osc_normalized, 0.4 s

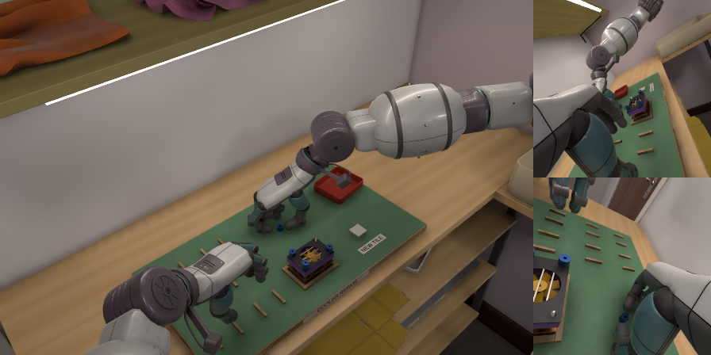R 731 -28 18, 0 0 -100, 51 86 0, 12, tips 24 36 134, 26 84 135, 9 54 92. L 597 174 95, 11 -32 -94, -30 89 -34, 62, tips 21 -16 153, 33 -99 155, 9 -99 155. Base. Camera 135 471 799, 61 -48 -63, -64 -77 -3

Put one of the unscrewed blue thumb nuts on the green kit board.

[-0.001, 0.001, 0.209, 0.000, 0.000, 0.000, 0.82, 0.000, 0.000, 0.000, 0.000, -0.017, 0.001, 0.000, 0.000, 0.000, 0.000, 0.000, 0.000, 0.000, 0.000, 0.000, -0.05, 0.000, 0.000, 0.000, 0.000, 0.000, 0.000, 0.000, 0.000, 0.000, 0.000, 0.000, 0.000]
